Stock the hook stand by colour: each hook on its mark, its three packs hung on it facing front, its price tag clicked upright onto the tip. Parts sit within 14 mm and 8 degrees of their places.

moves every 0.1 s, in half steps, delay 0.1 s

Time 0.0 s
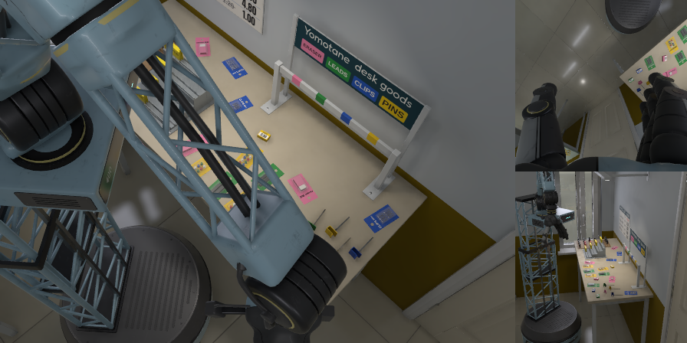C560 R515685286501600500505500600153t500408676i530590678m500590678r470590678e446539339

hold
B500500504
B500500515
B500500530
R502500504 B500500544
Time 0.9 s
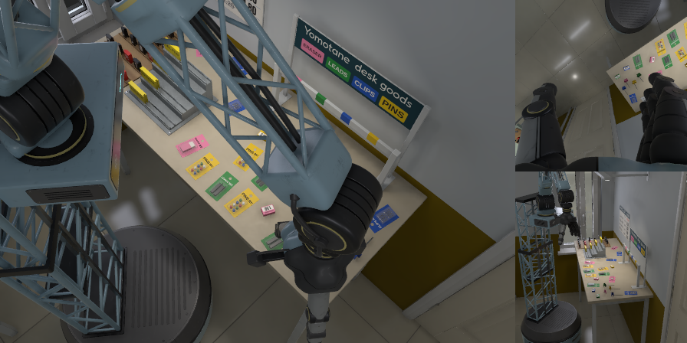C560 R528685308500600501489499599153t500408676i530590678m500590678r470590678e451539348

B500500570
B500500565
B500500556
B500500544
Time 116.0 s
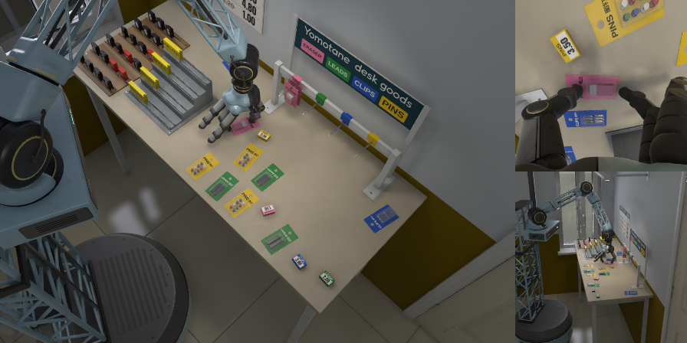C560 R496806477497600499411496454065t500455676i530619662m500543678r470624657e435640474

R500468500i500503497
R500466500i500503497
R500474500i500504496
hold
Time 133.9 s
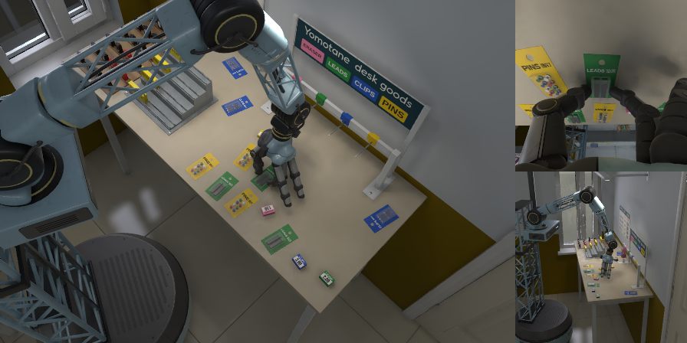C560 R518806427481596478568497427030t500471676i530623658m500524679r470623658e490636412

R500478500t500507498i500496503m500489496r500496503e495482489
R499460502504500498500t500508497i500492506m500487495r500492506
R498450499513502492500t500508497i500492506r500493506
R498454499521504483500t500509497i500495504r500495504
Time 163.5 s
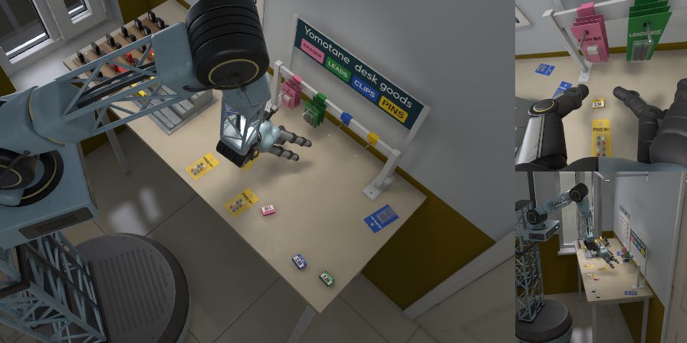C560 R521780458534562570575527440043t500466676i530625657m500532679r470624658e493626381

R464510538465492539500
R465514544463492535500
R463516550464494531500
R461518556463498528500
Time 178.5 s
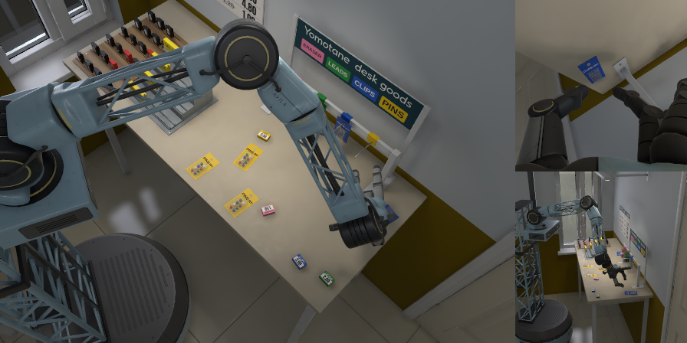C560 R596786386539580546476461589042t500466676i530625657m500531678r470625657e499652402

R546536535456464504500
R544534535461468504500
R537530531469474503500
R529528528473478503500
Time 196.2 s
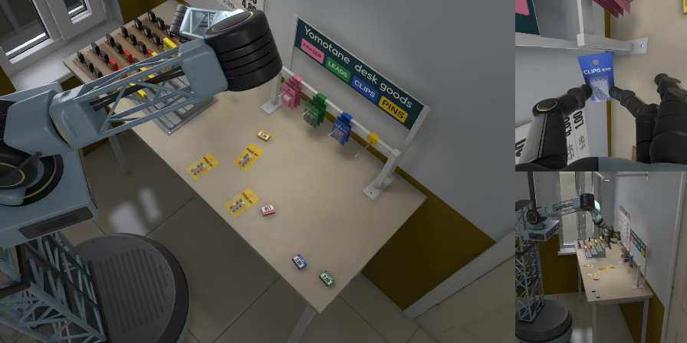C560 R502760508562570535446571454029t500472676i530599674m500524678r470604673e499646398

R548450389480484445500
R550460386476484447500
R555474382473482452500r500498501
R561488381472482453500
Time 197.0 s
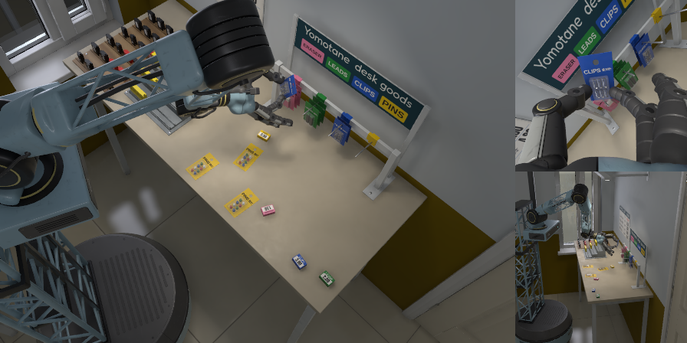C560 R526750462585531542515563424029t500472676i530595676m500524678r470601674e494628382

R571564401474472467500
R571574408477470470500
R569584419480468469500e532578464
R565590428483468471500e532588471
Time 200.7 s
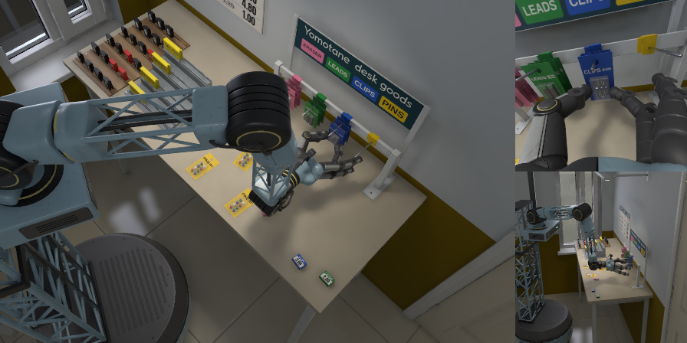C560 R565780440568510572570520431030t500472676i530595676m500525678r470599675e506659373

Rt500499500m500500499
Rt500498500m500501500
Rt500496500m500503500
Ri500502499r500502499
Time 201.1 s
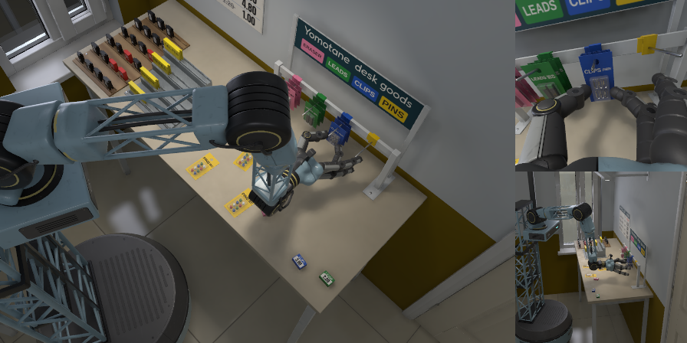C560 R565780440568510572570520431033t500471676i530595676m500526678r470599675e506659373

Rt500498500i500515492m500503500r500513492
Ri500517491m500502500r500515490
R495500494t500498500i500516490m500504500r500515490
R483500483t500496500i500515489m500505500r500514490
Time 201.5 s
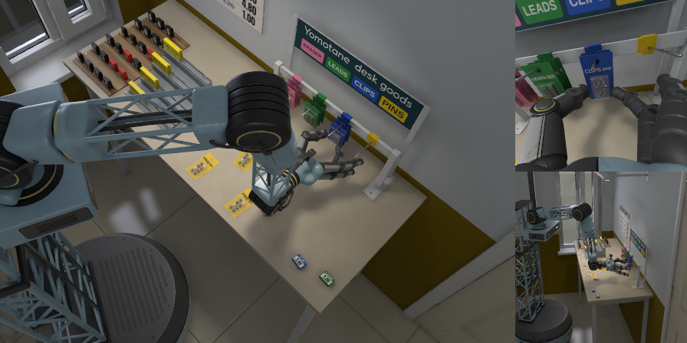C560 R565780440568510572570520431039t500467676i530606671m500529678r470608669e506659373

R476500476i500512490r500511491
R474498475i500511492
R481500482r500504496
R491500492
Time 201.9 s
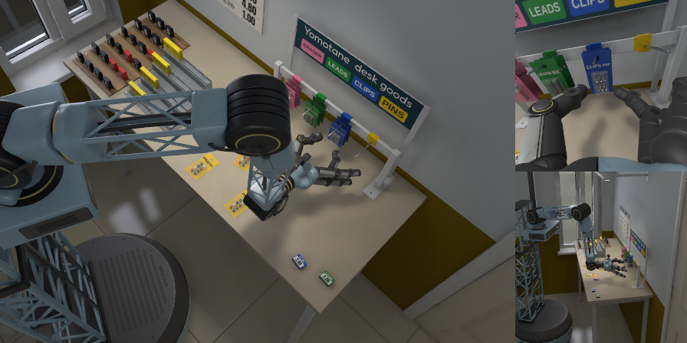C560 R562780436569511572569520431046t500464676i530620661m500534678r470621660e505658370

Ri500501499
hold
hold
R488502499495500504500t500501500m500499500
R476504496489500509500t500504499i500498502m500494499r500498502
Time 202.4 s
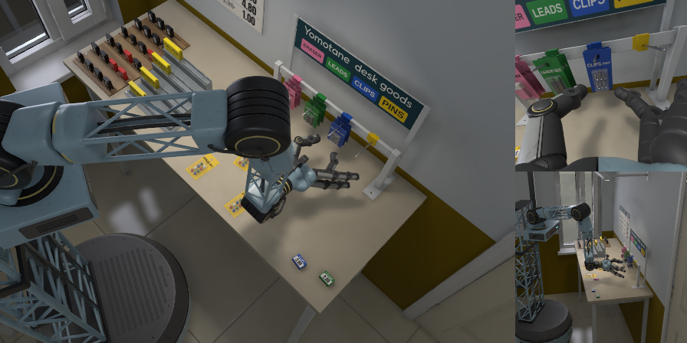C560 R560780435568510572570520431047t500464676i530624657m500534678r470624657e505658369

R462506491480502515500t500502500i500501500m500499500r500501500
R454510490474502521500t500503499i500500501m500497499r500500501
R441514486465502526500t500500501i500501499m500501500r500501499
R430516481458502532500t500500501e460402557
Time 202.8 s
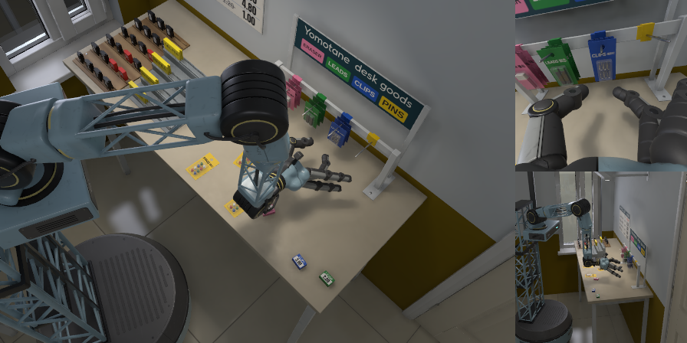C560 R553782433567526569567518428043t500466676i530625657m500531678r470625657e503649373

R419518473452504537500t500499500i500501499m500501501r500501499
R415518465450504541500r500504496
R414518459448502544500
R415518453448502547500
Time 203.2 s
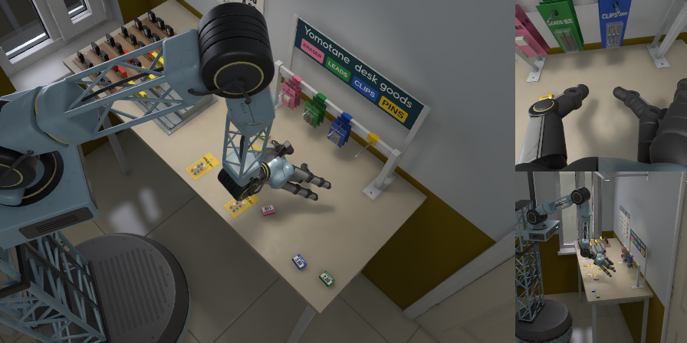C560 R537786428558560555562511422043t500466676i530625657m500532678r470622659e494629384

R418518453450502548500
R421518452450500548500r500503498
R425516450452498547500
R428516450454496546500r500503497
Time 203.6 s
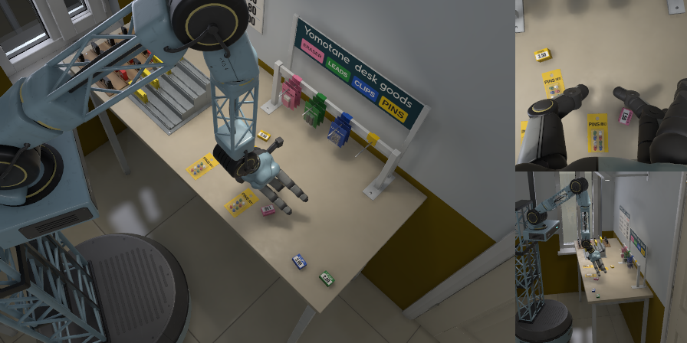C560 R522790419539586533559504419044t500465676i530625657m500532678r470622659e483614393

R433518453456494545500r500501499
R441516459459494542500
R451514466465494536500
R458512473472494529500e514522505
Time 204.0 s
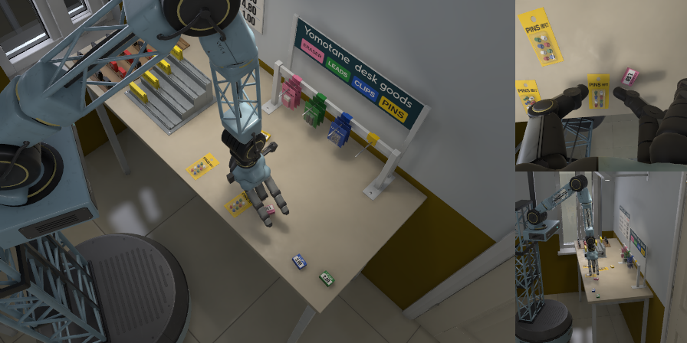C560 R505795407506600502561498421044t500465676i530625657m500532678r470625657e481612397

R469510481480494522500e516522501
R479508485486496517500e512518504
R490504493490498510500e507512505
Re503508502
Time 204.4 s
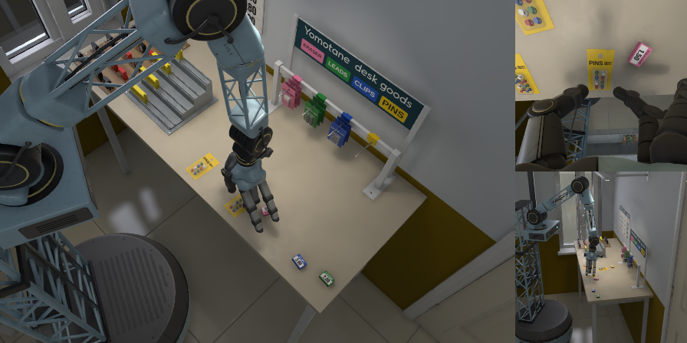C560 R498797403490599487564497423044t500465676i530625657m500532678r470624657e483615398

hold
hold
R500502500
hold
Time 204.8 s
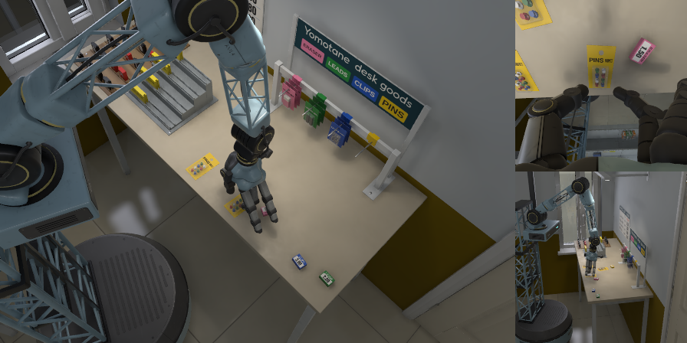C560 R497797402488598485564497424044t500465676i530625657m500532678r470624657e483616398

hold
hold
R502516501
R502530501
R500540503
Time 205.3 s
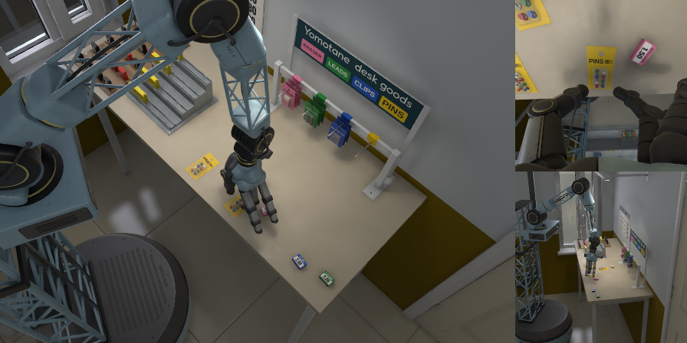C560 R497798402488598485564496424044t500465676i530625657m500532678r470624657e484617399

R502536501t500501500m500498500
R500532500t500502500i500499501m500496499
R503522500t500505499i500495504m500492498r500496504
R500512500t500500501i500500501m500499500r500501500
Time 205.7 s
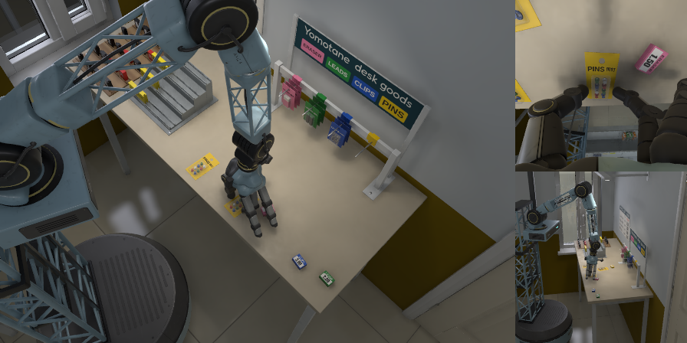C560 R497806403487598485564497424042t500466676i530625657m500531678r470624657e487624402

Rt500500501i500501499m500502501
hold
hold
R498502499t500501501m500498500
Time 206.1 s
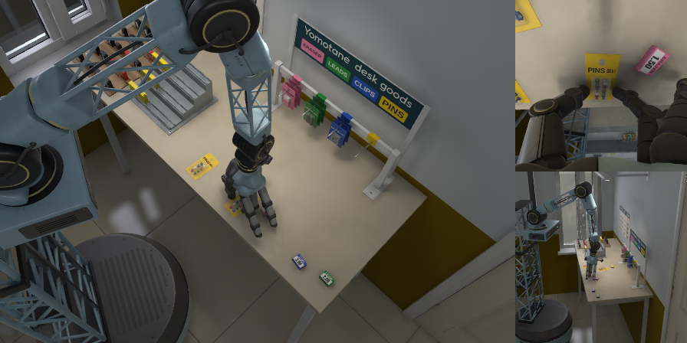C560 R497806403487598486565497424039t500468675i530624657m500530678r470624657e488625401

R500498497t500504501m500494500
hold
Rt500505500m500494500
Rt500506500m500494500
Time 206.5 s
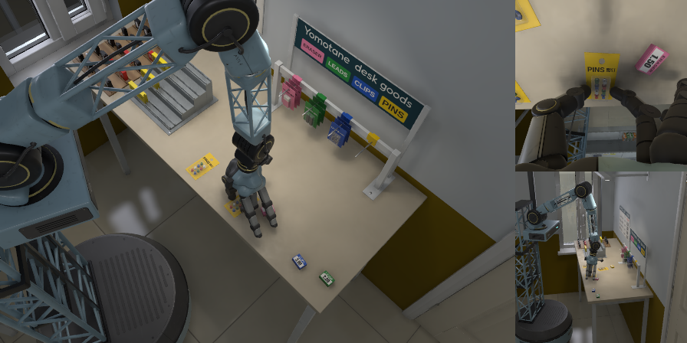C560 R497806403487598486564497424033t500470676i530624657m500526678r470624657e488624401

R500500500t500503499m500497499
R502496501t500505498i500497503m500492497r500499501
R502482501t500508497i500493506m500488495r500494505
R504462501502500497500t500509497m500487495r500490508
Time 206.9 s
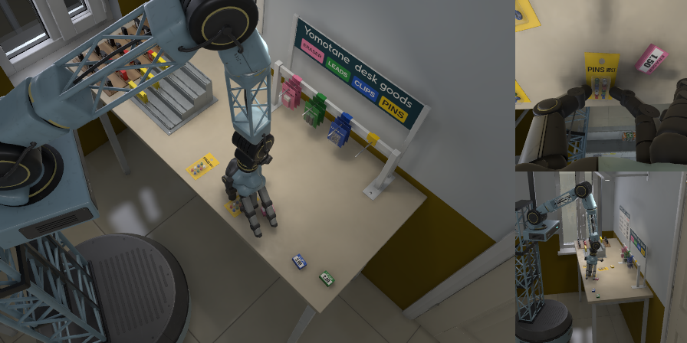C560 R497805403488598485564497424029t500472676i530624658m500524678r470624658e487624402

R514452500508500489500i500492506m500487496
R529454501514500480500i500492506r500492506
R542462503518502474500i500492506r500492505
R555468504524502468500i500492505r500492505
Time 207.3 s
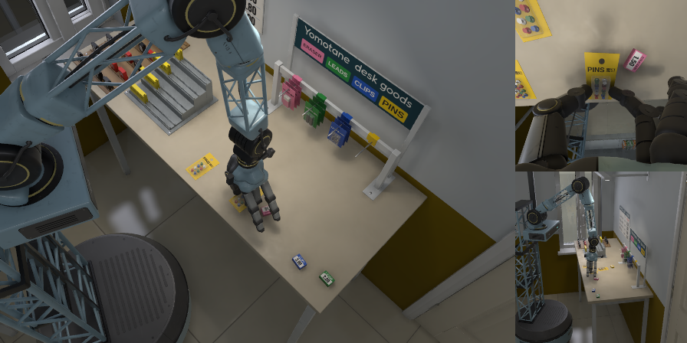C560 R502797403497600492564495423028t500472676i530614665m500523678r470614666e482616399

R569472506530502460500i500492505r500492505
R580476507535504454500i500492505r500492505e492492504
R589478508537504450500i500492505r500492505e507510505
R595480510539504451500i500492504r500493504e524528490
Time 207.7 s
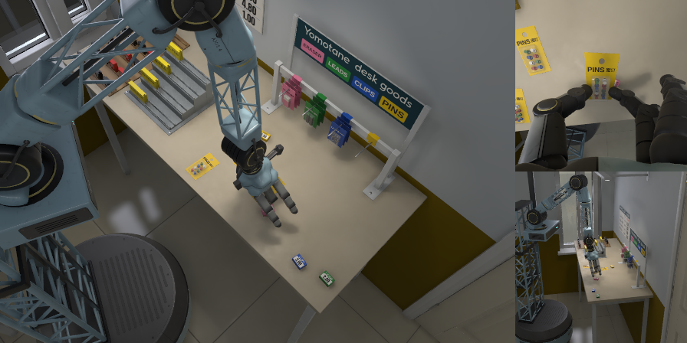C560 R515792405521597509561494421028t500472676i530606671m500523678r470605671e479610398

R599484508540502450500
R599488508540500450500
R598490510540498450500i500496502
R598490510541494451500e566594441
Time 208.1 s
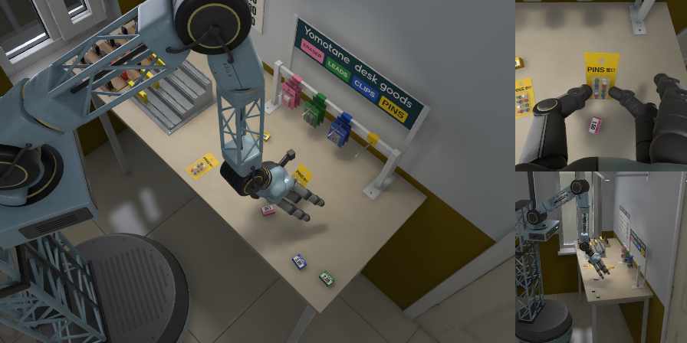C560 R538787408555576535559495419028t500472676i530598675m500523678r470599675e486618393

R595492510541492451500e567608432
R591496510542490454500e563616427
R580496507539488459500e553614427
R567498505537488465500e542606436
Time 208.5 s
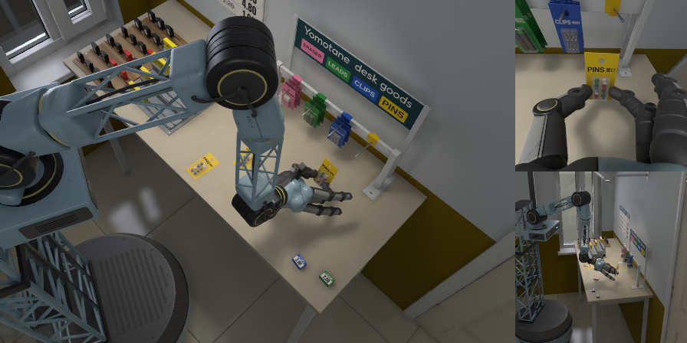C560 R556785410570548553562497421028t500472676i530595677m500523678r470598675e498637381

R554498506531490470500
R545500505524490476500
R534498504518492481500
R523500502514496488500
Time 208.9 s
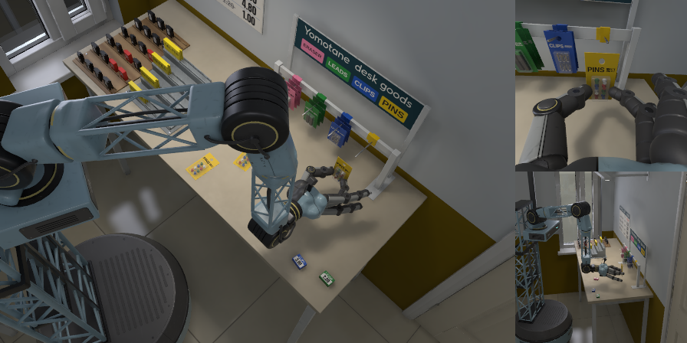C560 R569783412572518567568499427028t500472676i530595677m500523678r470598675e504654371

R512500501507498493500
hold
hold
hold
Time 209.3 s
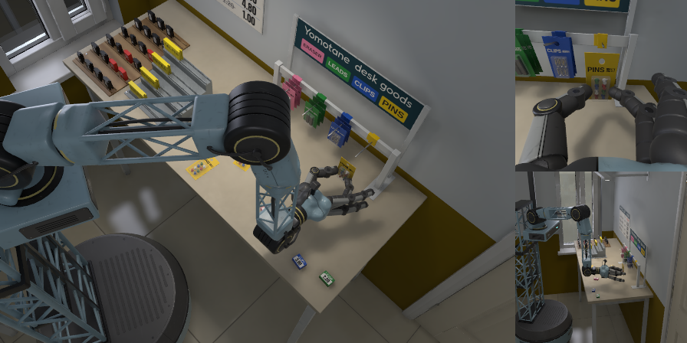C560 R571783412572512569569499428028t500472676i530595677m500523678r470598675e506660368

hold
hold
hold
R499502502
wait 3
R510484507503502500500
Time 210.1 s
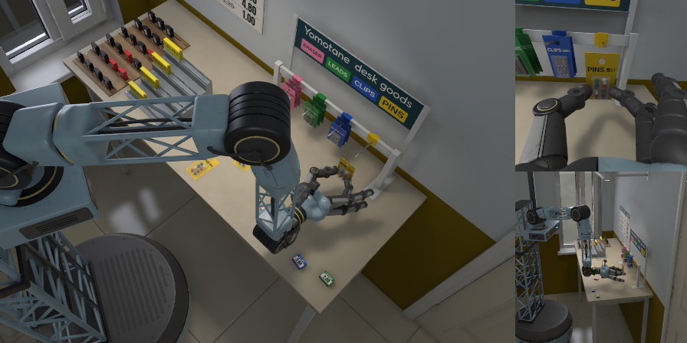C560 R571783412572512568569500428028t500472676i530595677m500523678r470598675e506660368

R519472515503504500500
R522474520501504498500
R520486521
R522496520
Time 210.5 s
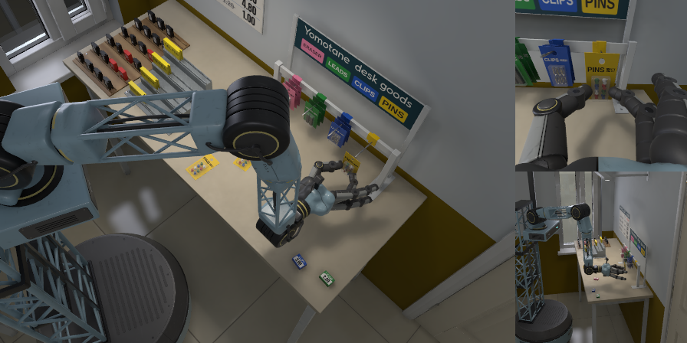C560 R574779414573511567568500426028t500472676i530595677m500523678r470598675e505657369

R526500523
R533502530
R538502536e503512524
R539504539e502512528
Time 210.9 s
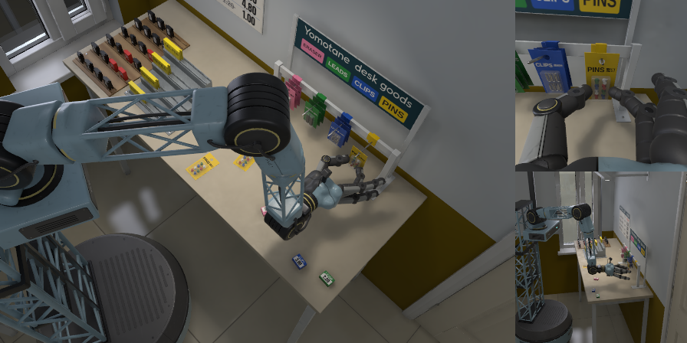C560 R580779420573511567568500426028t500472676i530595677m500523678r470598675e505658371

R536504540
R532506532
R524504522
R512504511
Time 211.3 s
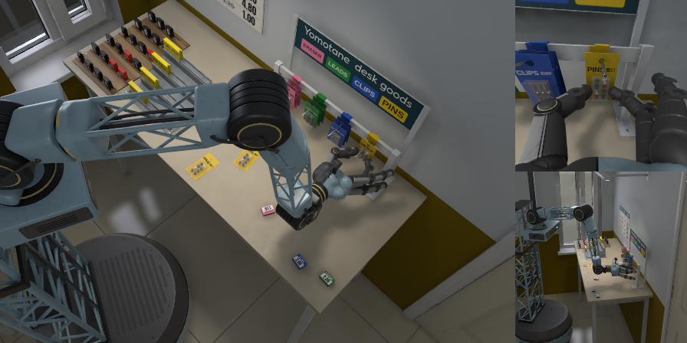C560 R587780428573511567568500426028t500472676i530595677m500523678r470598675e506661376

R504500505
hold
hold
Rt500507498m500490497r500499500
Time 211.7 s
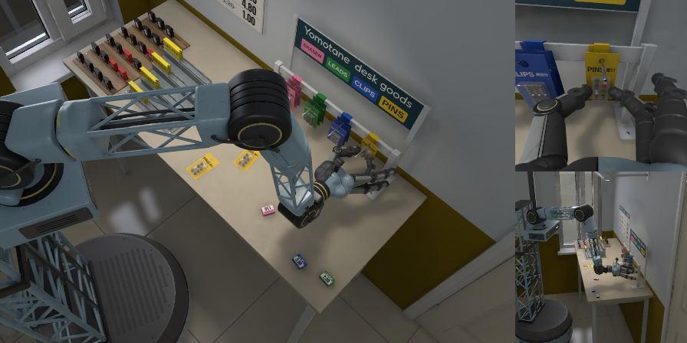C560 R588781429573511567567500426028t500472676i530595677m500523678r470598675e506662377

Rt500502499m500497499
Rt500499500m500501500r500501500
Rr500501500
Rt500499500m500501500
Rt500499500
Rt500497500m500503500
Rt500495500m500504500
Rt500497500i500502499m500503500r500501499
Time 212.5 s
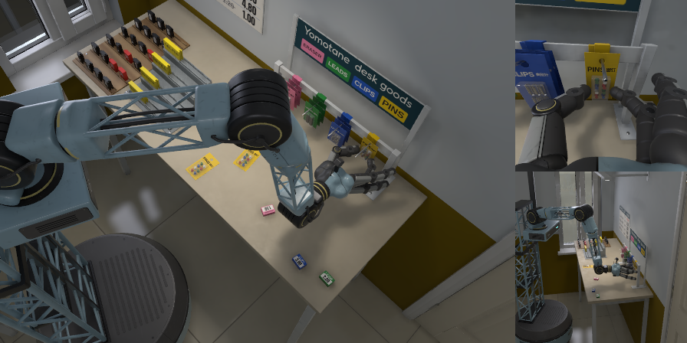C560 R588781429573511567567500426034t500469676i530595677m500527678r470599675e506662377

Rt500499500i500516491m500502500r500513492
R498500499i500519489m500502500r500519487
R488500489t500497500i500519488m500505500r500520486
R479500478i500516489r500515489
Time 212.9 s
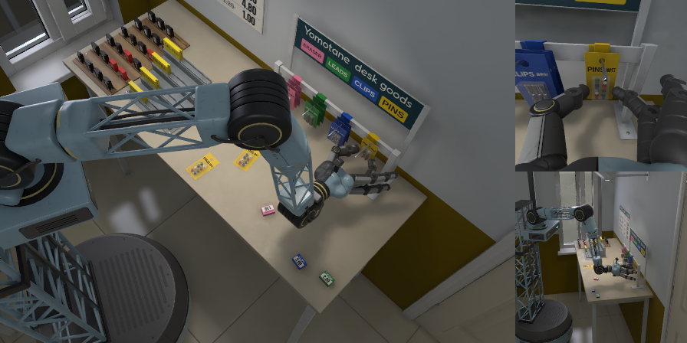C560 R588781429573511567567500426039t500467676i530606671m500529678r470608670e506662377

R475498473i500512491r500509493
R477500477i500508493r500505496
R485500487i500503497
Ri500504496r500502498
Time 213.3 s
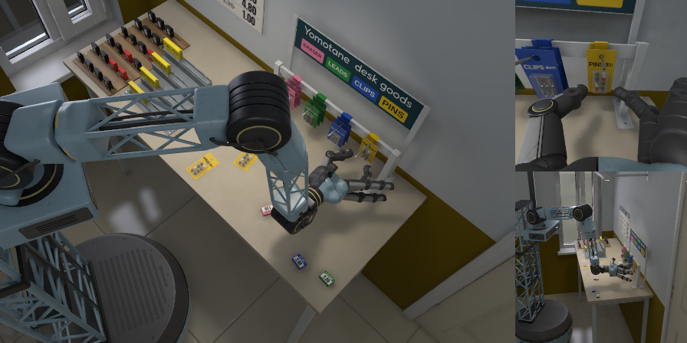C560 R583781424574511567567500426046t500464676i530621660m500534678r470623658e506660374

Ri500503497
Rr500501499
R498500499t500501500i500504496m500499500
R490496500495500504500t500504499i500504496m500494499r500498502
R477492501490500510500t500502500i500506495m500498500r500501500
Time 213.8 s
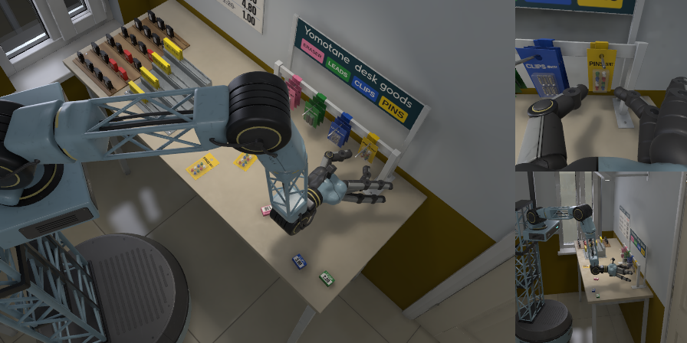C560 R583781423573511567567500426046t500464676i530619662m500534678r470625657e506660374

R462486505483500517500t500501500i500503497
R449484503474500523500i500503497
R434482508468498529500i500504496m500501500e457386555
R422484511462498534500i500505496e444378566
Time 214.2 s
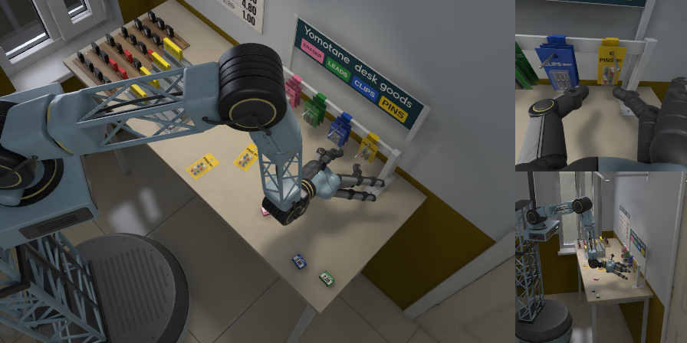C560 R574779424571529564567499426042t500466676i530619662m500531678r470624658e502648378

R410492518455496540500i500508493
R400502521451494542500i500505496
R395512525450492543500
R397520528450490543500
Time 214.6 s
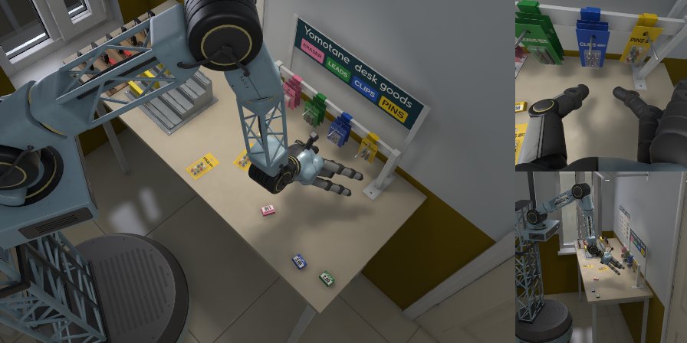C560 R558778426559559554570496428043t500466676i530625657m500532678r470623658e490624391

R403526530453490543500
R409530529454492541500
R416532529457494538500
R422532531459494535500
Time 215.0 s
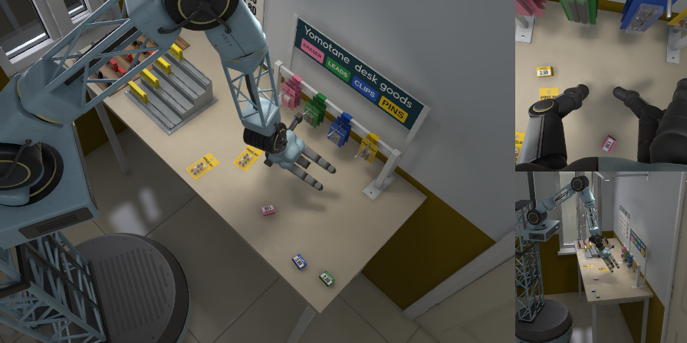C560 R535785432533589531575495434043t500466676i530625657m500532678r470623658e480613401

R425532531460494533500
R427532532460494536500e530532482
R424532532460496536500e532546500
R424530535459496535500e529554525
